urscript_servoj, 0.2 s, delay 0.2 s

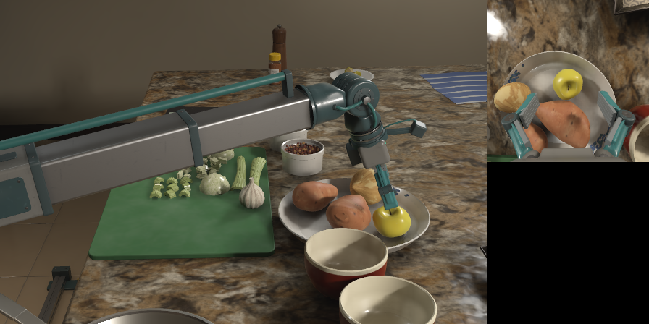R joints -21 96 234 191 -3 -75 -156, 950 335 105, 35 8 -93, -3 -99 -10, 96. Torso joints 659. Camera 669 -881 738, 0 91 -42, 100 -1 -2
servoj([-0.3681, 1.6721, 0.234, 0.191, -0.0524, -1.3121, -2.7194])
rq_move(0)
set_torso([0.659])

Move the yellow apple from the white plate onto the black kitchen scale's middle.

servoj([-0.3795, 1.6059, 0.237, 0.194, -0.0979, -1.2198, -2.7207])
